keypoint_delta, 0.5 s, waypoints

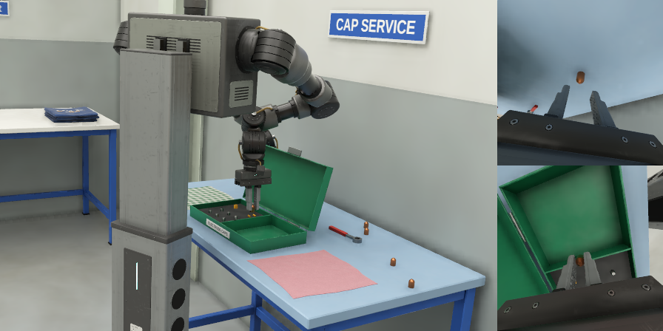R 44 570 1839, 4 100 -7, -88 0 -47, 15. L 173 606 2168, 45 85 -28, 53 0 85, 38. Base. Camera 659, 1 23 97, 100 -5 0

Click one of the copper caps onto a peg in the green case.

R433515577503497477532497485 L500500500500499500500499500 B500500500
